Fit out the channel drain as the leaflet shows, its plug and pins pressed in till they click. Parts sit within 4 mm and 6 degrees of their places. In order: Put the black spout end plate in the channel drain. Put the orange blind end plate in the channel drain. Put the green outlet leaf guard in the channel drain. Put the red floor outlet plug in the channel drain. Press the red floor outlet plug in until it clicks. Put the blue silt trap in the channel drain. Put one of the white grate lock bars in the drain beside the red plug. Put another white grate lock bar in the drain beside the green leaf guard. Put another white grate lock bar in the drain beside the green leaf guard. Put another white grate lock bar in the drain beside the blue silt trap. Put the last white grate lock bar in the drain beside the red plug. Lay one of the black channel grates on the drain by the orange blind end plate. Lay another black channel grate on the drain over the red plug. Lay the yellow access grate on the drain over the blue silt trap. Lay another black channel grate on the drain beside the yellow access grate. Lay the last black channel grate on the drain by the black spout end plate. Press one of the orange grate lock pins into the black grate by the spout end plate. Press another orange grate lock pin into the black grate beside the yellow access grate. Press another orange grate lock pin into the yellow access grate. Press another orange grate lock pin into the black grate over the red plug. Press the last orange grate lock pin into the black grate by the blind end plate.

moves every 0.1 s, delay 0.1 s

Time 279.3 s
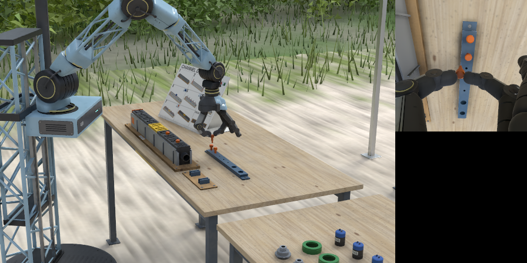C517 R507707902501600500592499538009t500481658i530603672m500514660r470604672e439560848

R444481542500499501500e473471525
R443485543i500495502r500498501e475474525
R443487543i500496502r500500499e476477526
R442489543e477479527
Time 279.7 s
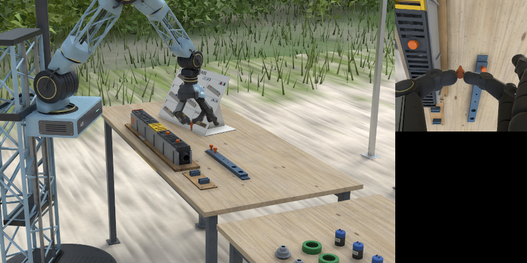C517 R484700919501600500592499539009t500481658i530596675m500514660r470600674e427548859

R442492543r500499500e479481527
R443496543r500495502e482485528
R445500542e486489528
R454507534r500495502e494495525
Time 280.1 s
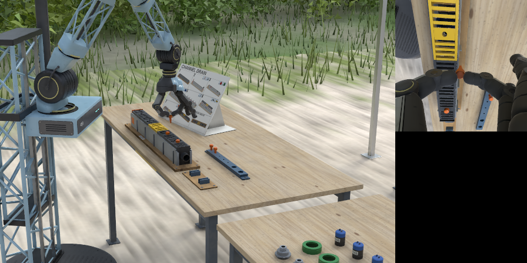C517 R461698935501600500592499539009t500481658i530594676m500514660r470597675e419542871

R470516522
R486518510
hold
R499502500
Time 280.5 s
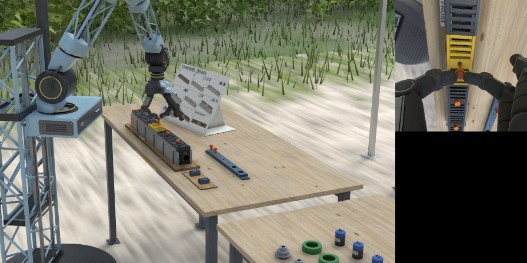C517 R453703941501600500592499539009t500481658i530594677m500514660r470595676e421542877

hold
hold
hold
hold
